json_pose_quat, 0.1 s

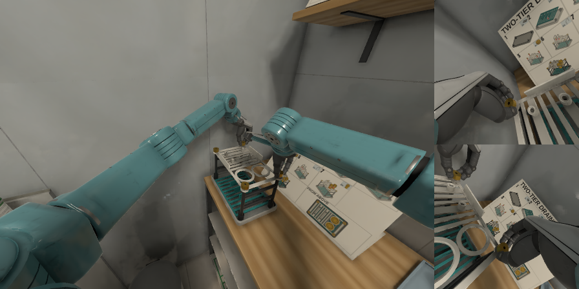R 620 86 187, 0 0 -100, 97 -24 0, 16, tips 14 31 124, 24 62 125, 6 62 125. L 747 280 187, 0 0 -100, -95 30 0, 16, tips 16 -31 124, 24 -62 125, 6 -62 125. Base. Head 34 29. Camera 186 51 508, 73 48 -49, 55 -83 0
{"right": {"position": [0.620, 0.086, 0.187], "rotation": [0.000, -0.787, -0.617, 0.002], "gripper": 0.016, "thumb": [0.014, 0.031, 0.124], "index": [0.024, 0.062, 0.125], "middle": [0.006, 0.062, 0.125]}, "left": {"position": [0.747, 0.280, 0.187], "rotation": [0.001, -0.592, 0.806, 0.001], "gripper": 0.016, "thumb": [0.016, -0.031, 0.124], "index": [0.024, -0.062, 0.125], "middle": [0.006, -0.062, 0.125]}, "base": [0.000, 0.000, 0.000], "head": [0.588, 0.511]}

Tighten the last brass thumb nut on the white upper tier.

{"right": {"position": [0.620, 0.086, 0.188], "rotation": [0.000, -0.784, -0.621, 0.002], "gripper": 0.002, "thumb": [0.015, 0.036, 0.123], "index": [0.023, 0.060, 0.124], "middle": [0.006, 0.060, 0.124]}, "left": {"position": [0.747, 0.279, 0.188], "rotation": [0.001, -0.596, 0.803, 0.001], "gripper": 0.002, "thumb": [0.016, -0.036, 0.123], "index": [0.024, -0.060, 0.124], "middle": [0.006, -0.060, 0.124]}}
